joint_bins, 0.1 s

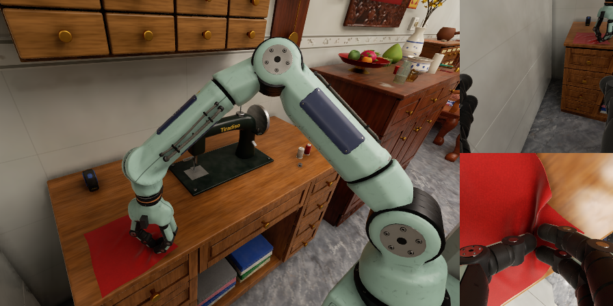R joints 74 32 37 99 149 -57 45, 416 -646 780, 0 0 -100, -72 70 0, 0, tips 0 -11 174, 15 10 176, -15 10 176. L joints 0 30 -13 125 69 67 -86, 567 62 959, 35 -89 -31, -93 -36 -1, 152, tips 0 92 177, 15 -91 178, -15 -91 178. Torso joints 436. Camera 551 -203 1385, -55 -63 -54, -78 61 8

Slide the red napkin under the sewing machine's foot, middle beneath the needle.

128 128 128 128 128 128 128 0 128 132 126 128 124 127 128 125 127 128 128 128 128 128 128 128 255 128 128 128 128 128 128 128 128 128 128
